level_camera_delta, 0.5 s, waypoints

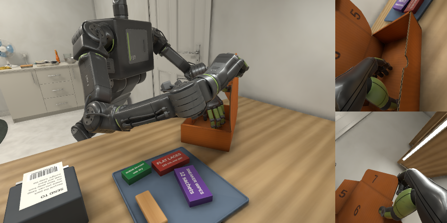R 190 109 529, 67 41 61, 29 -91 29, 38, tips 19 10 125, 15 83 125, 6 44 74, -10 41 66, -21 39 59. L 166 332 685, 14 99 3, -24 1 97, 75, tips 13 -3 124, 23 -96 125, 4 -89 125, -12 -90 121, -27 -91 109. Base. Camera 349, -1 38 93, 100 3 0

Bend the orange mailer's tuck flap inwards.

R493502500483489483499t491501499i501500500m500500500r500500500l500500500 L500520504501500500483t502488500i497512501m500504500r500500500l500499499 B500500500
